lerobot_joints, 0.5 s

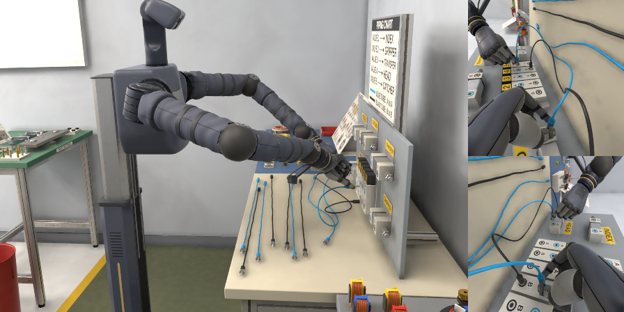R joints 76 33 -97 87 46 -20 -25, 669 -44 125, 76 0 -65, 1 100 0, 0, tips 13 37 124, 16 60 125, 7 45 65, -10 42 58, -21 41 53. L joints 86 45 -121 82 18 8 7, 670 206 84, 76 0 -65, 0 100 0, 1, tips 15 -36 125, 16 -58 127, 7 -45 66, -10 -42 58, -22 -41 53. Torso joints 771. Base. Camera 473 -1475 604, -12 96 -26, 99 11 -3
{"right_j1.pos": 75.8, "right_j2.pos": 32.6, "right_j3.pos": -97.0, "right_j4.pos": 86.9, "right_j5.pos": 46.1, "right_j6.pos": -19.5, "right_j7.pos": -25.4, "right_grip.pos": 1, "right_thumb_x.pos": 13.0, "right_thumb_y.pos": 36.6, "right_thumb_z.pos": 123.9, "right_index_x.pos": 15.8, "right_index_y.pos": 59.6, "right_index_z.pos": 125.3, "right_middle_x.pos": 6.7, "right_middle_y.pos": 44.6, "right_middle_z.pos": 65.4, "right_ring_x.pos": -10.1, "right_ring_y.pos": 41.9, "right_ring_z.pos": 58.3, "right_little_x.pos": -21.4, "right_little_y.pos": 40.6, "right_little_z.pos": 52.9, "left_j1.pos": 86.3, "left_j2.pos": 45.3, "left_j3.pos": -121.2, "left_j4.pos": 81.7, "left_j5.pos": 17.7, "left_j6.pos": 7.6, "left_j7.pos": 7.4, "left_grip.pos": 1, "left_thumb_x.pos": 14.6, "left_thumb_y.pos": -35.7, "left_thumb_z.pos": 125.1, "left_index_x.pos": 15.9, "left_index_y.pos": -57.9, "left_index_z.pos": 126.7, "left_middle_x.pos": 6.6, "left_middle_y.pos": -44.6, "left_middle_z.pos": 65.5, "left_ring_x.pos": -10.2, "left_ring_y.pos": -42.0, "left_ring_z.pos": 58.1, "left_little_x.pos": -21.9, "left_little_y.pos": -41.4, "left_little_z.pos": 52.5, "t1.pos": 771.0, "forward.pos": 0.0, "left.pos": 0.0, "turn_left.pos": 0.0}

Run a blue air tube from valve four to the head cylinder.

{"right_j1.pos": 74.3, "right_j2.pos": 31.4, "right_j3.pos": -94.5, "right_j4.pos": 86.0, "right_j5.pos": 44.0, "right_j6.pos": -23.2, "right_j7.pos": -22.2, "right_grip.pos": 0, "right_thumb_x.pos": 14.0, "right_thumb_y.pos": 41.4, "right_thumb_z.pos": 122.8, "right_index_x.pos": 16.5, "right_index_y.pos": 55.8, "right_index_z.pos": 123.9, "right_middle_x.pos": 6.7, "right_middle_y.pos": 44.7, "right_middle_z.pos": 64.9, "right_ring_x.pos": -10.2, "right_ring_y.pos": 41.9, "right_ring_z.pos": 58.2, "right_little_x.pos": -20.9, "right_little_y.pos": 40.6, "right_little_z.pos": 53.1, "left_j1.pos": 89.5, "left_j2.pos": 43.0, "left_j3.pos": -125.5, "left_j4.pos": 80.1, "left_j5.pos": 19.6, "left_j6.pos": 8.4, "left_j7.pos": 11.5, "left_grip.pos": 0, "left_thumb_x.pos": 15.5, "left_thumb_y.pos": -45.5, "left_thumb_z.pos": 122.2, "left_index_x.pos": 17.4, "left_index_y.pos": -47.9, "left_index_z.pos": 123.6, "left_middle_x.pos": 6.6, "left_middle_y.pos": -44.6, "left_middle_z.pos": 65.7, "left_ring_x.pos": -10.3, "left_ring_y.pos": -41.9, "left_ring_z.pos": 58.1, "left_little_x.pos": -21.5, "left_little_y.pos": -41.5, "left_little_z.pos": 52.6, "t1.pos": 771.0, "forward.pos": 0.1, "left.pos": 0.0, "turn_left.pos": 0.0}
